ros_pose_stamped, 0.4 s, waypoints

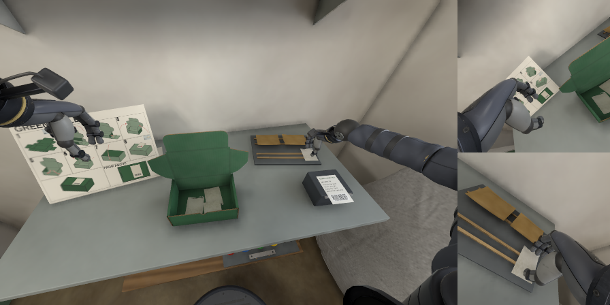R 617 -474 897, 2 0 -100, 99 -15 2, 40, tips 15 19 125, 21 74 125, 4 74 126, -13 75 121, -28 77 109. L 447 250 1175, 0 0 -100, -100 0 0, 40, tips 15 -19 124, 24 -74 125, 6 -74 125, -10 -40 66, -21 -39 60. Base. Camera 131 -13 1426, 70 -11 -71, -16 -99 0
right_pose: {position: {x: 0.6168, y: -0.4737, z: 0.8965}, orientation: {x: 0.757, y: 0.653, z: 0.008, w: 0.009}}
right_gripper: {position: 0.0395}
right_thumb: {thumb_x: 0.0147, thumb_y: 0.0195, thumb_z: 0.1246}
right_index: {index_x: 0.0207, index_y: 0.0742, index_z: 0.1254}
right_middle: {middle_x: 0.0037, middle_y: 0.0737, middle_z: 0.1255}
right_ring: {ring_x: -0.0127, ring_y: 0.0748, ring_z: 0.1215}
right_little: {little_x: -0.0279, little_y: 0.0765, little_z: 0.1092}
left_pose: {position: {x: 0.4470, y: 0.2498, z: 1.1746}, orientation: {x: -0.708, y: 0.706, z: 0.003, w: 0.000}}
left_gripper: {position: 0.0396}
left_thumb: {thumb_x: 0.0151, thumb_y: -0.0194, thumb_z: 0.1241}
left_index: {index_x: 0.0239, index_y: -0.0740, index_z: 0.1253}
left_middle: {middle_x: 0.0064, middle_y: -0.0739, middle_z: 0.1249}
left_ring: {ring_x: -0.0098, ring_y: -0.0398, ring_z: 0.0659}
left_little: {little_x: -0.0211, little_y: -0.0389, little_z: 0.0597}
base: {forward: 0.0000, left: 0.0000, turn_left: 0.000}

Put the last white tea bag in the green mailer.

right_pose: {position: {x: 0.5930, y: -0.4712, z: 0.8695}, orientation: {x: 0.757, y: 0.652, z: 0.021, w: 0.025}}
right_gripper: {position: 0.0356}
right_thumb: {thumb_x: 0.0147, thumb_y: 0.0215, thumb_z: 0.1246}
right_index: {index_x: 0.0207, index_y: 0.0722, index_z: 0.1253}
right_middle: {middle_x: 0.0037, middle_y: 0.0721, middle_z: 0.1256}
right_ring: {ring_x: -0.0128, ring_y: 0.0731, ring_z: 0.1215}
right_little: {little_x: -0.0279, little_y: 0.0749, little_z: 0.1093}
left_pose: {position: {x: 0.4464, y: 0.2496, z: 1.1748}, orientation: {x: -0.708, y: 0.706, z: 0.003, w: 0.000}}
left_gripper: {position: 0.0399}
left_thumb: {thumb_x: 0.0150, thumb_y: -0.0194, thumb_z: 0.1241}
left_index: {index_x: 0.0239, index_y: -0.0741, index_z: 0.1253}
left_middle: {middle_x: 0.0064, middle_y: -0.0732, middle_z: 0.1251}
left_little: {little_x: -0.0209, little_y: -0.0389, little_z: 0.0598}
